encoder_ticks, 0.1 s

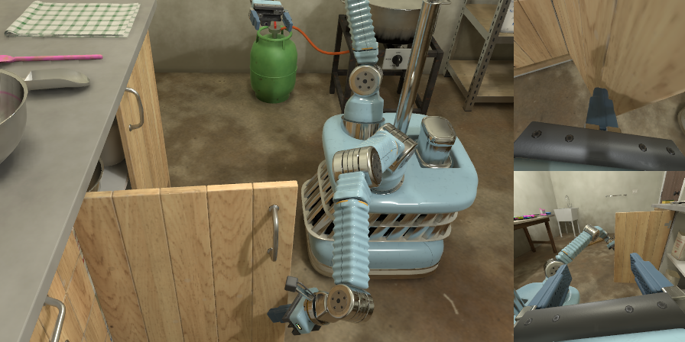R joints 17 7 16 99 62 96 66, 406 -101 862, -20 98 -7, 97 21 13, 94. L joints 45 44 -47 62 71 87 53, 419 693 503, 64 -33 -69, -51 -86 -7, 0. Torso joints 179. Camera 477 1327 1490, -1 -76 -65, -100 1 1
2245,2124,2226,3179,2749,3138,2802,94,2555,2553,1518,2752,2858,3036,2645,0,179

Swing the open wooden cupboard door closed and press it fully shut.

2245,2124,2226,3178,2749,3138,2804,94,2514,2533,1492,2815,2861,3022,2620,0,178
